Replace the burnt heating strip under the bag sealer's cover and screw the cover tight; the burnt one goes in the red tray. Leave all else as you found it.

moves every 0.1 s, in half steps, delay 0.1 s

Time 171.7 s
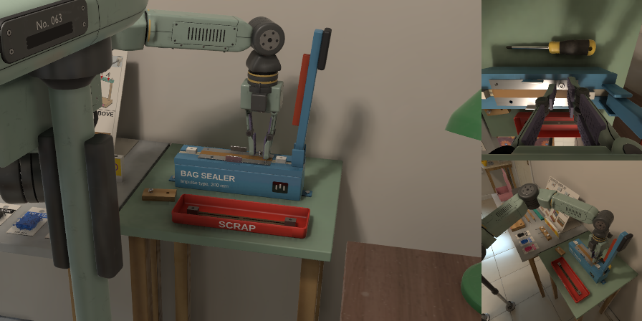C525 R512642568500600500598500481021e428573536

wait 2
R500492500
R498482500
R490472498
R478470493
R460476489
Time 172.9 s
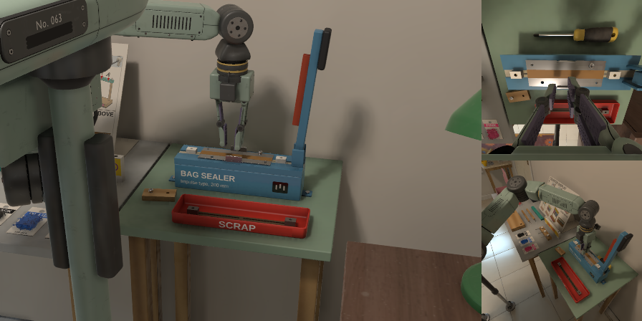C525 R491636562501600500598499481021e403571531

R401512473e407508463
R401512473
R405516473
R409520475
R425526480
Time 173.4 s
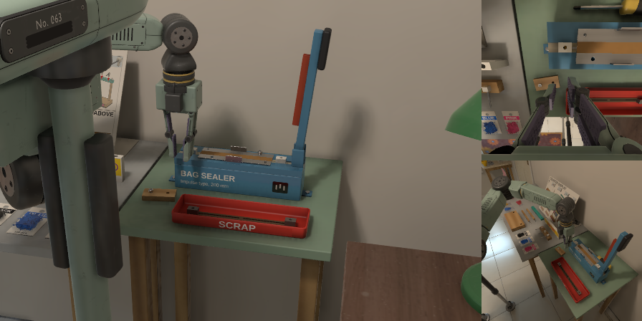C525 R464640554501600500598499481021e379572518

R442534484
R464544489
R482546495
R494536498
R500524500
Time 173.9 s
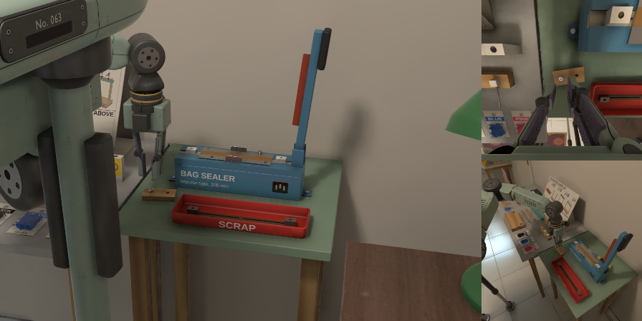C525 R453650551500600500598500481021e372577514

R500512500
hold
hold
hold
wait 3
R500506500
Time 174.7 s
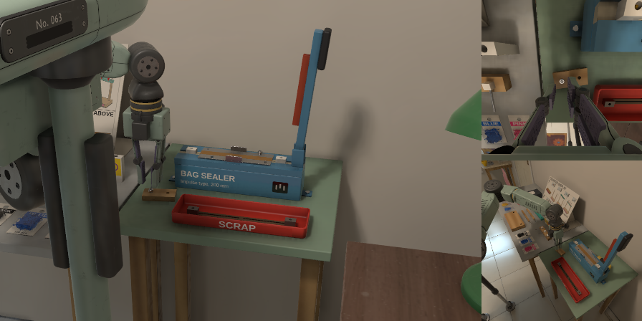C525 R453652551500600500598500481021e372578514

R500514500
R502524498
R502526498
R500520500
R500512500
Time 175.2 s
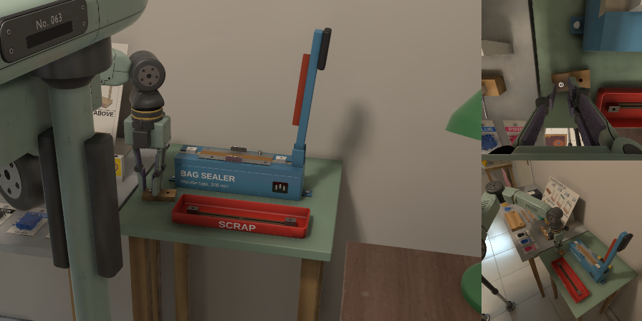C525 R453657551500600500598500481021e372580515

R500506500
hold
hold
R500500500500500500479
hold
hold
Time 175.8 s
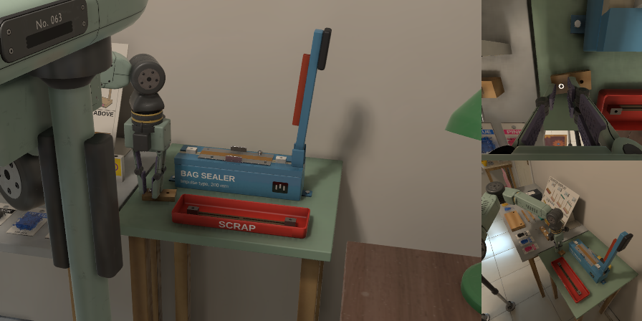C525 R453658551500600500598500481015e372580515

hold
hold
hold
hold
hold
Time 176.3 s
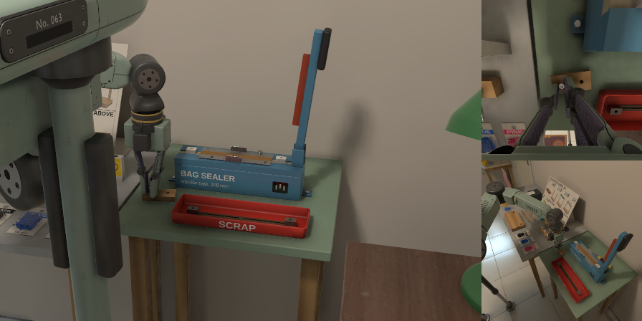C525 R453658551500600500598500481010e372580515

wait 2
R500496500
R500490500
R500478500
R502466500
R512456504
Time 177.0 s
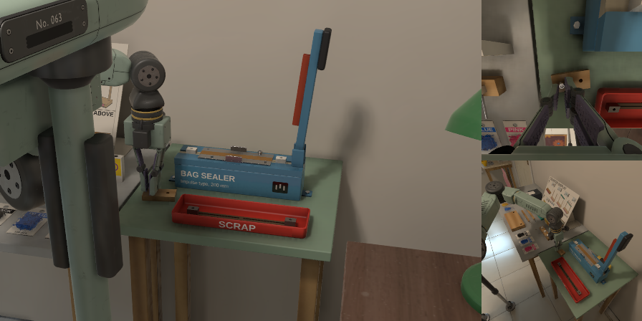C525 R453655551500600500598500481010e372578514

R526452511
R547454520
R567458526
R583464533
R589470535
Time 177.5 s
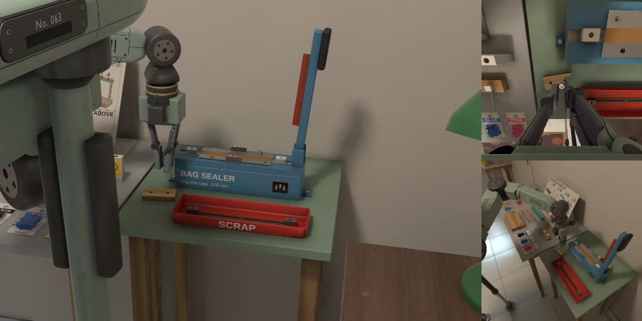C525 R465643556500600499598500481010e385573522

R587472533
R573476528
R553482522
R534490513
R516496507
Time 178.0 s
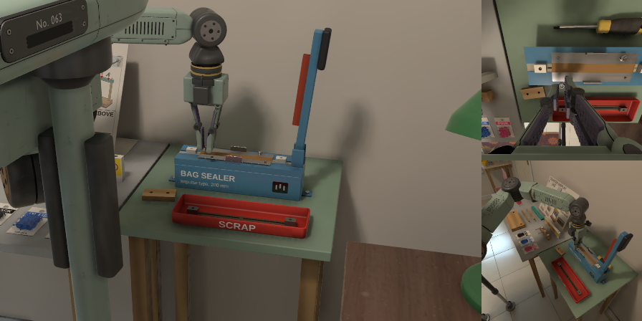C525 R484636564500600499598500481010e401571530

hold
hold
hold
hold
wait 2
R500504500
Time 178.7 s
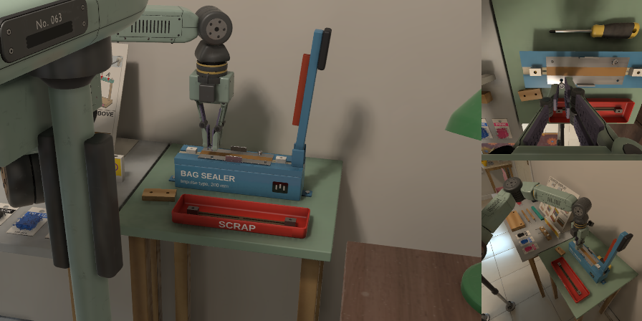C525 R485636564500600500598500481010e402571530

R500508500
R500512498
R500516498
R500518500
R500516500
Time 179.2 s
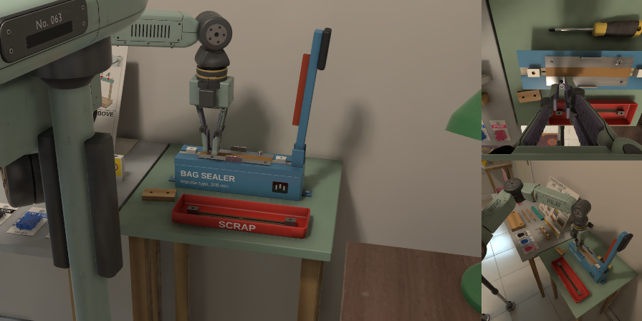C525 R485640564500600500598500481010e401573531

R500514500
R500510500
hold
hold
hold
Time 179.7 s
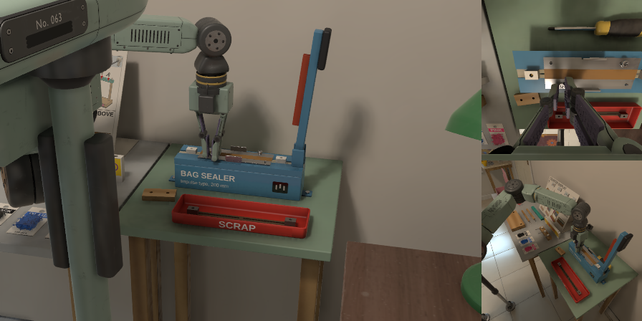C525 R485642564500600500598500481009e401574531

hold
R500500500500500500511
hold
hold
hold
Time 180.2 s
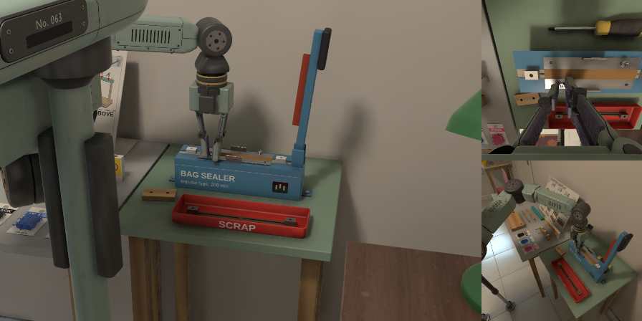C525 R485642564500600500598500481019e401574531

hold
hold
R500490500
R502478500500502500500
R510470506500514500500
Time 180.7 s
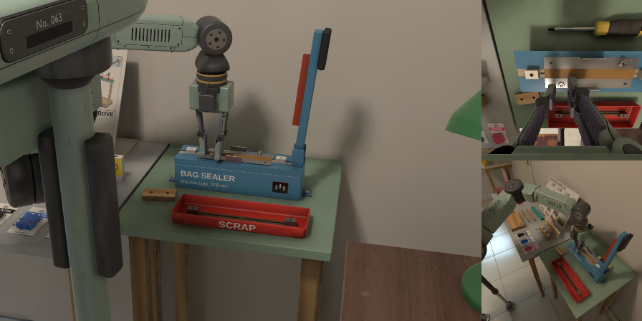C525 R485640564500600500598500480021e402573531

R524468513500528500524
R545472525500552500500
R563484534502576500500
R577498542502592500500
R586506549500602500500
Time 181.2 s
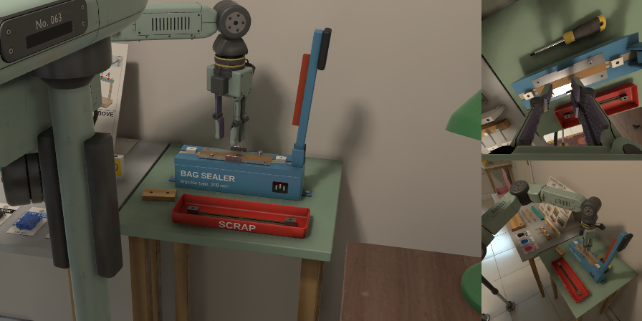C525 R499634572500600500572500431042e416575535

R588508549500608500500
R588510549502606500500
R575520542502592500500
R561530534502574500500
R537540521502546498500
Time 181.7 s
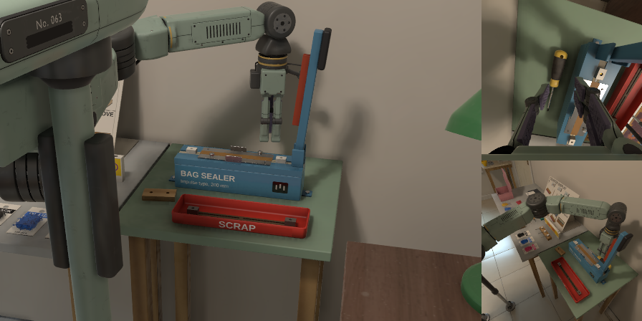C525 R520639584499600499493499400045e443583538

R520546513502526498500
R506540506
R502528502
R500514500
hold
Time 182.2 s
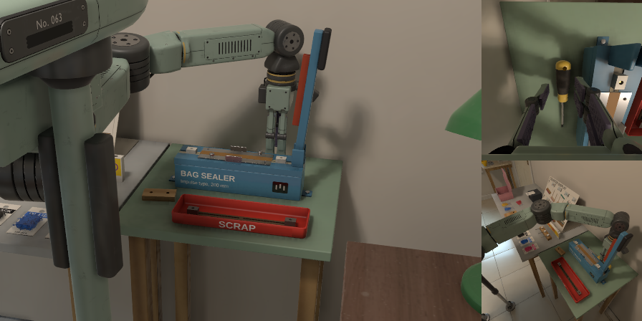C525 R522647585500600500481500402045e445588538

hold
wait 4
R500508500
R500520498
R500536498500502500500
R498546498
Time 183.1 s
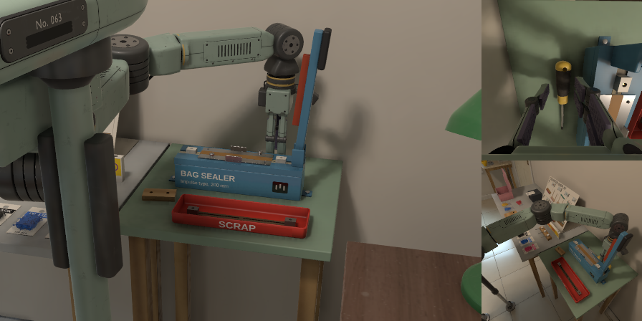C525 R522650585500600500481500402045e445590539

R498546498
R498540498
R500528498
R500516500
R500508500
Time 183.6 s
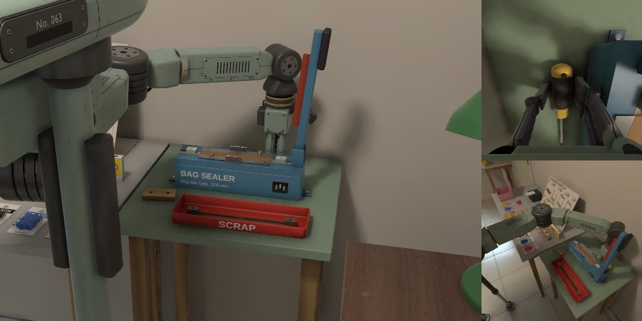C525 R522661584500600500480500402045e444594539

hold
hold
R500498500500500500460
R500498500500500500460
R500500500500500500460
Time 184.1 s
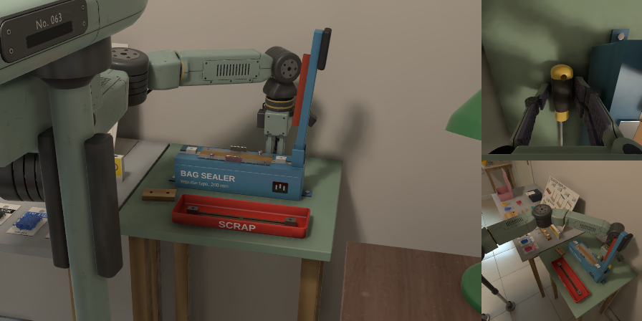C525 R522661584500600500480500402041e444595539

R500500500500500500460
hold
hold
hold
hold
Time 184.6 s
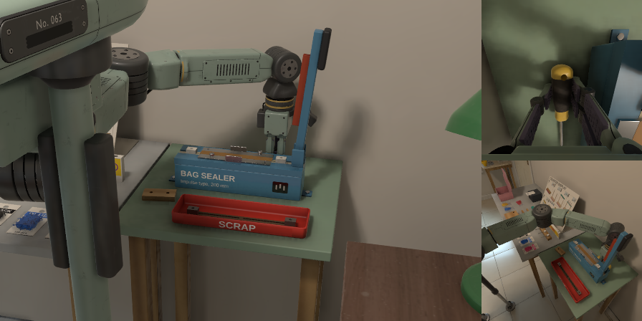C525 R522661584500600500480500402032e444595539

hold
hold
R500490500
R500478500
R500460500
R500444500
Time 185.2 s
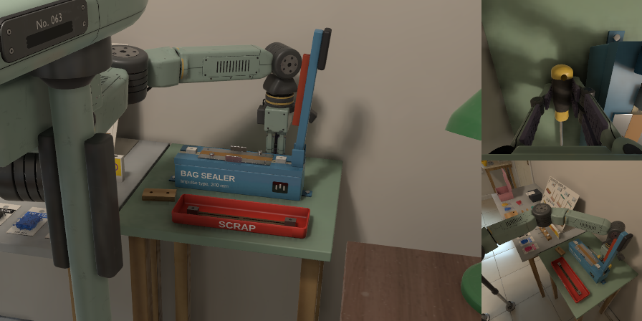C525 R522656584500600500480500402032e444592539

R498432500
R496428498
R484432493500504500500
R468442487500506498500
R445454476498510496500
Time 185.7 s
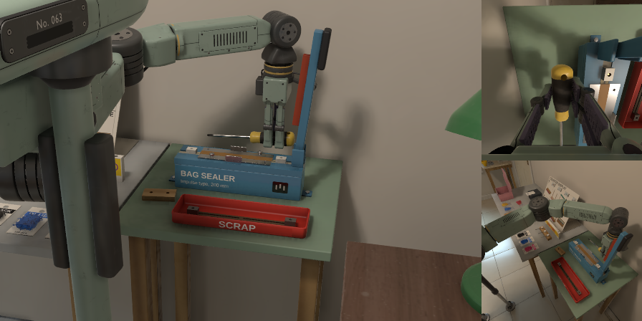C525 R519639583501600500478501402032e440583538

R425462468498514496500
R409470461496516496500
R403474457494518494500
R407474453494524492500e391506482
R416476449492530492500
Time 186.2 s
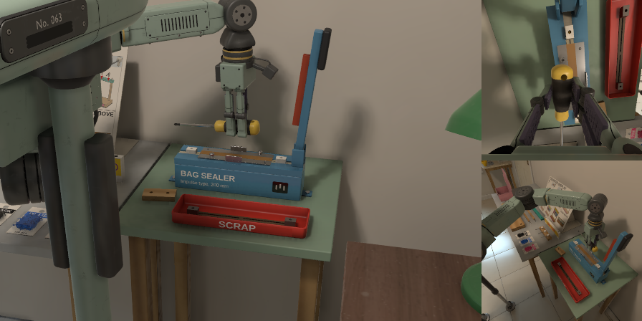C525 R496630572507600498463501407032e410580535

R432476434486546488500
R451476420481564483500
R467476407473582479500
R479476397467594479500e484524497
R485476391463602483500e508478500
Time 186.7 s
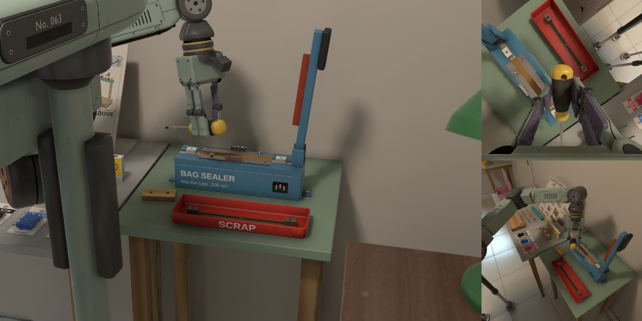C525 R483624549514595472415497448032e395587531

R487476396462598489500e522442499
R487490410466584493500e532450503
R490506428472568495500e532468505
R493526454480544497500e528494509
R497538474488526500500e516514509
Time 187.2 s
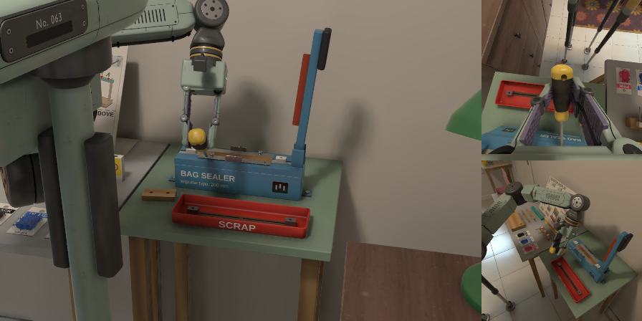C525 R480623528491583445401499515032e401578532

R500536490e504512504
R500526498e500500500
R500512500e498494498
Re502496500
hold
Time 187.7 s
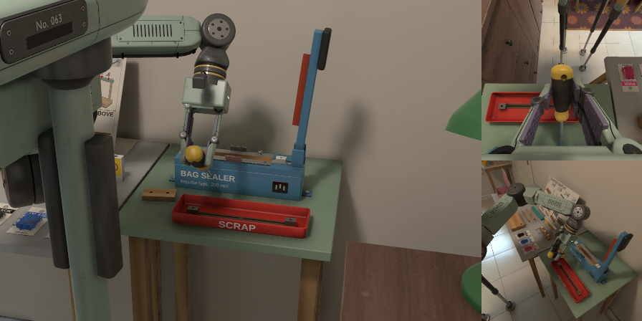C525 R480629527489582444402500519032e402579532

hold
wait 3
R502500506
R502500512
R503494520506500498500
R505486526512500496500
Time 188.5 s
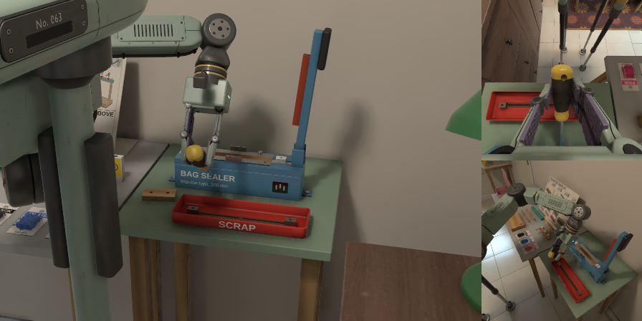C525 R481629528489582444402500519032e402579533

R507476532518500495500
R509468540526500495500
R509464544530500495500
R509466542530500495500
R511468546530500493500e500460486
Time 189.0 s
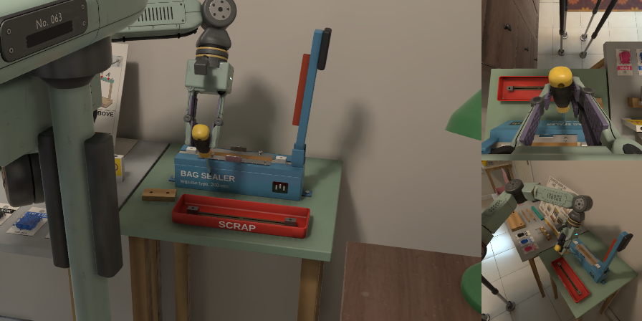C525 R482622538492592461402500520031e403571531

R512474548530500493500
R512478552530500493500
R510482554532500493500
R510486552532500493500
R510488550530500493500
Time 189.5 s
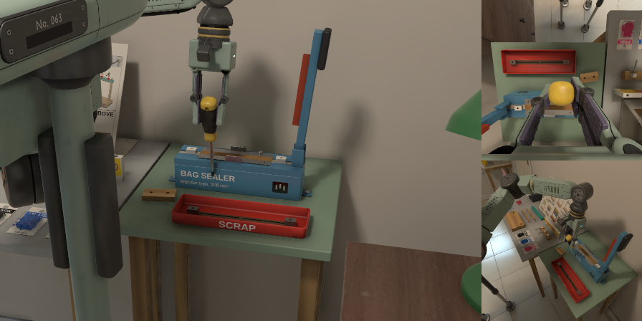C525 R485616551497599486402500520031e403564528

R509494538522500495500
R505498526516500497500
R504498514
hold
hold
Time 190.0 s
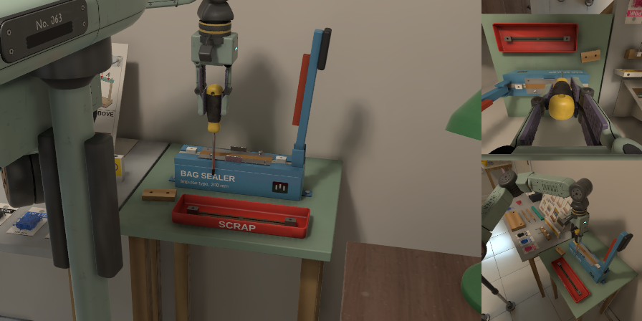C525 R487614559500600500402500520031e403563527

hold
R498496498
R498490496502498498500
R498482494502490498500e498502500
R498476494502478500500e502508504
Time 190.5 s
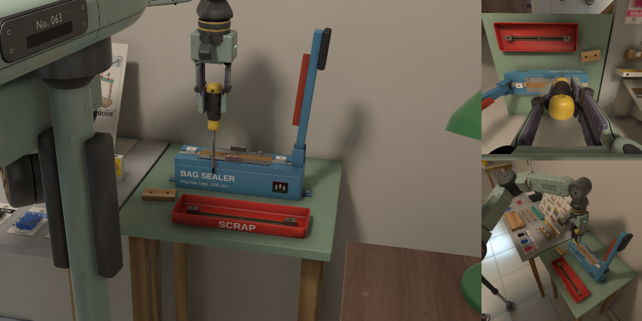C525 R487612558501600501401500516030e402563527

R500476496498454500500
R500478500498432500500
R500484504498412500500e506496500
R500490506500400498500e504498502
R500496506500394498500e502504504
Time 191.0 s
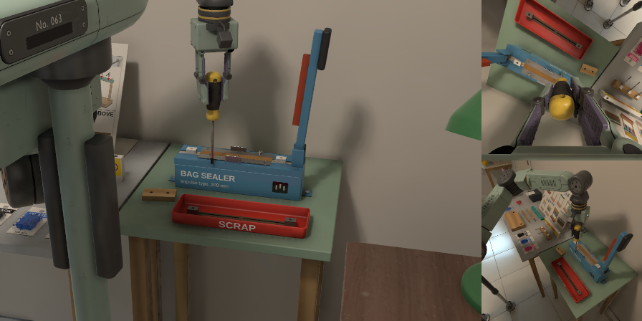C525 R486608558500600500412500452030e403561527

R500494506500392500500
R500494506498394500500e506498500
R500494506500394500500e504502502
R500494506500394500500
R502492506500392500500e504498500
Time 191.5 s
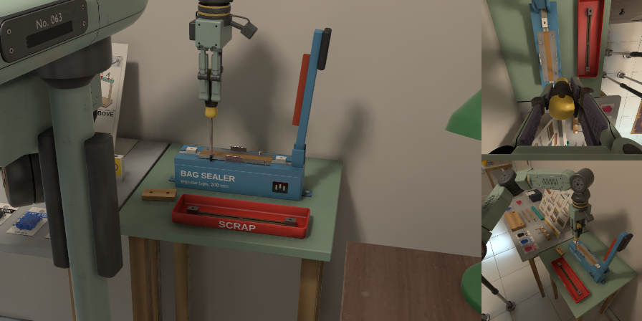C525 R486606560500600500494500400030e404560527

R502492506502390500500e502496498
R500496508502394500500e502502502
R500494506500392500500e502496498
R500494506500392498500e504506504
R500494506500392500500
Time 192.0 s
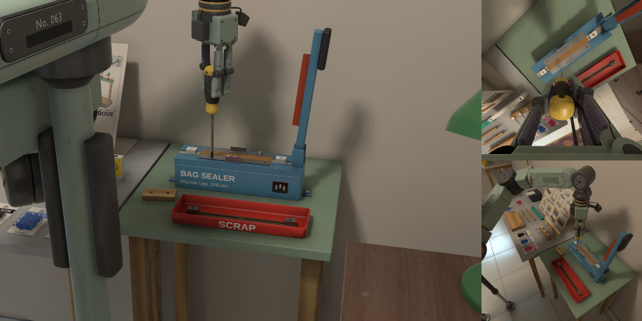C525 R486604562500600500581500441030e405560527

R500494506500390500500e504498500
R500492506500394500500e504502502
R500494506500392500500e504496500
R500494506500392500500e504498500
R500494506500392500500
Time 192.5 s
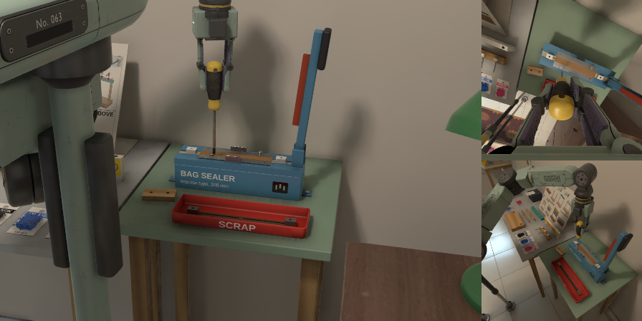C525 R486603563500600500592500538030e406559527

R500494508500392500500e504502502
R500492506500394500500e504500502
R502496506500404500500e504486494
R500494506502414500500
R500494502500436500500
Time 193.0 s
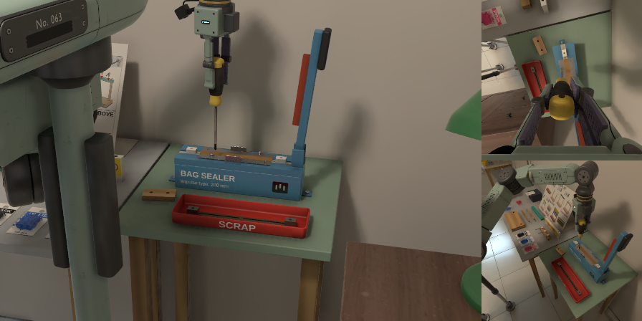C525 R487601565500600500524500597030e407556526

R500498502500460500500
R502500502500480500500
hold
hold
hold
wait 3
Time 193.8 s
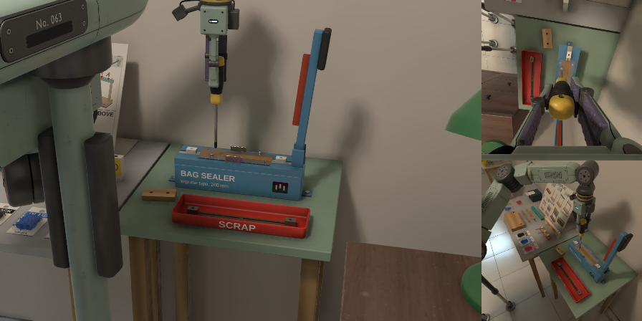C525 R487601566500600500505500600030e408554525

R490506500
R484512499500500498500
R488512500
R496508500
R500510498
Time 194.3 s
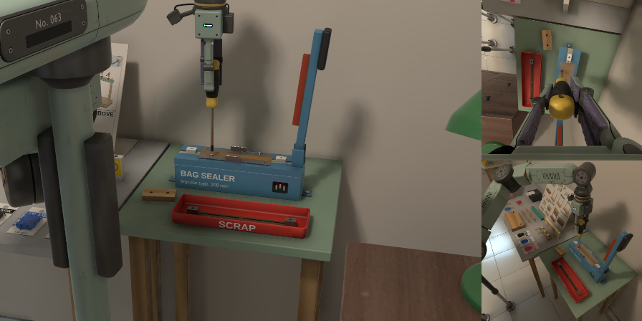C525 R484604566501600500505500600030e405555524

R500514500500508500500
R500510502500546500500
R500506504500588500500
R502506506498608502500e503540520
R502506506498614502500
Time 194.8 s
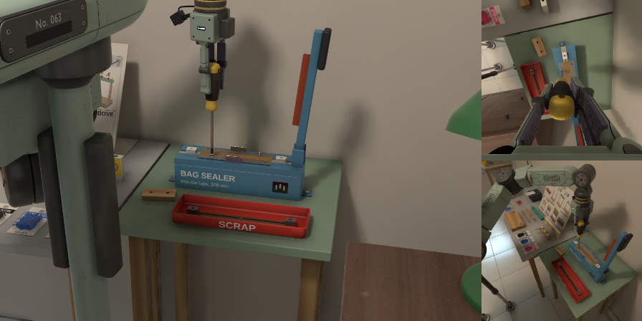C525 R485605566500600500556500583030e405561527

R502506504500614500500
R502506502500614500500
R504506502500614500500
R504506502500616500500
R504506500500614500500
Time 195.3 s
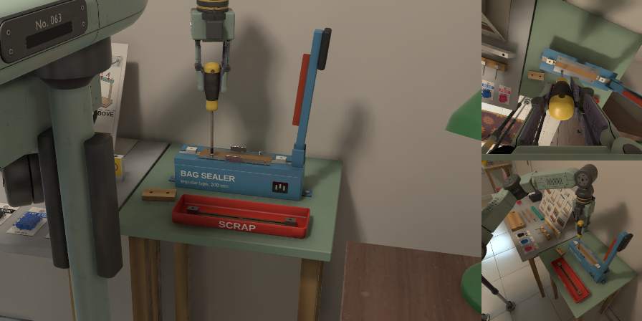C525 R485605567500600500600500493030e406568531

R504506500500616500500e502504502
R504506500500614500500
R504506498500612500500e506510506
R504506498500614502500e502498500
R502506496500616500500
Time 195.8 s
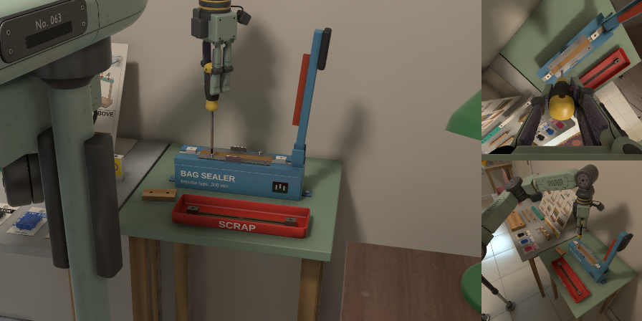C525 R487605566499600500543501410030e407569531

R500506496500614500500e500504502
R500506498498612500500e498496498
R500506496498614502500
R500506496500614500500e496502500
R498506496500612500500e494498498
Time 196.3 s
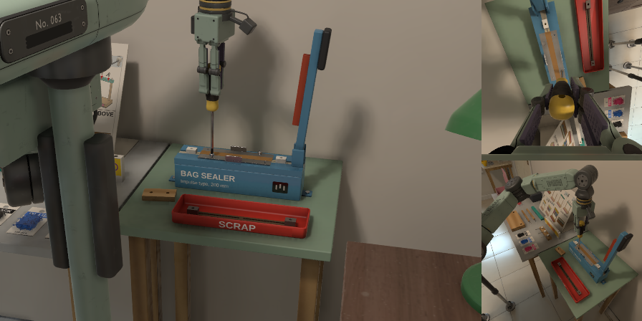C525 R487605565500600501442501418030e407569531

R496506498498612500500
R496506498498612500500e494504500
R496506500500616500500e494498498
R496506500500614500500
R496506500500606502500e498496498
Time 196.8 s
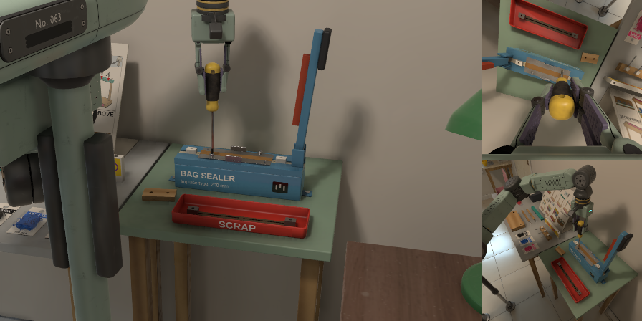C525 R485605564501600501400501510030e405570531

R498506500500566502500
R500506500500524500500
hold
hold
R500496500
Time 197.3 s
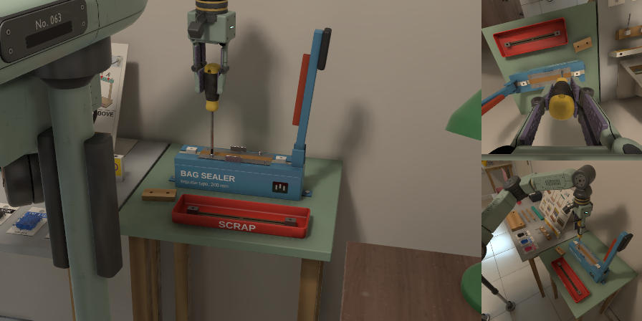C525 R485605564501600501408500538030e405569531

R500488500500492500500
R502486500500452500500
R504492500500410500500e504466488
R504498500500390500500e503460484
R504500502500384498500
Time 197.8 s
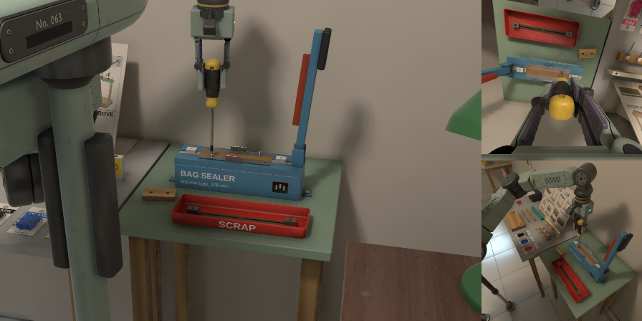C525 R486603564500600501402500483030e406562528

R504500502500386498500
R504500504500384500500e506494498
R502498504500384500500
R502500504500384500500e504504504
R500498504500382500500
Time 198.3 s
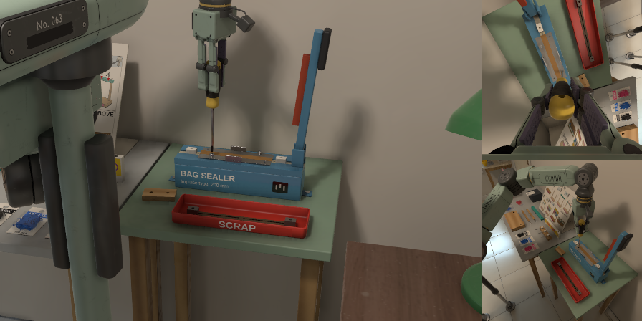C525 R487603565500600500468500405030e407559527

R500500504500384500500e502502502
R498500504500388500500e500504502
R498500504500386500500e500500498
R498498504502384500500e500500500
R498498502502384500500e498500500
